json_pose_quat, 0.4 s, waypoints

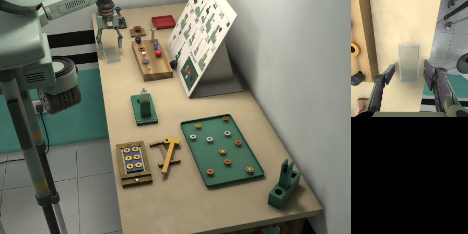R 469 420 53, 0 0 -100, -100 2 0, 69. Base. Camera 245 -1261 939, 23 76 -61, 95 -30 -2
{"arm": {"position": [0.469, 0.420, 0.053], "rotation": [0.003, 0.700, -0.714, 0.000], "gripper": 0.069}, "base": [0.000, 0.000, 0.000]}

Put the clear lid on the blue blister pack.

{"arm": {"position": [0.471, 0.423, 0.025], "rotation": [0.004, 0.703, -0.711, 0.000]}}
